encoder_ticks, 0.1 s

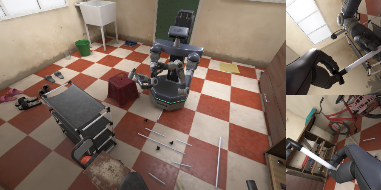R joints -17 48 40 85 58 -104 41, 534 -43 596, -32 95 3, 93 31 -21, 7, tips 15 35 124, 23 57 125, 6 57 125, -10 43 56, -22 42 51. L joints 2 61 -22 110 41 -74 -73, 530 -29 725, 96 -20 -17, 19 98 -9, 7, tips 16 -34 124, 25 -55 125, 6 -56 125, -10 -43 56, -22 -42 51. Torso joints 26. Base. Camera 1480 359 1392, -66 -34 -67, -47 88 1
1858,2595,2502,3011,2709,862,2509,7,15,35,124,23,57,125,6,57,125,-10,43,56,-22,42,51,2070,2740,1800,3303,2512,1203,1222,7,16,-34,124,25,-55,125,6,-56,125,-10,-43,56,-22,-42,51,26,0,0,2048

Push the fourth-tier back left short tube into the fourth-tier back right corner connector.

1858,2595,2502,3011,2709,862,2510,0,17,56,117,21,48,122,5,46,120,-11,43,56,-21,41,51,2070,2740,1801,3303,2513,1204,1222,0,17,-40,123,24,-51,124,6,-53,124,-11,-43,56,-21,-41,51,26,0,0,2048
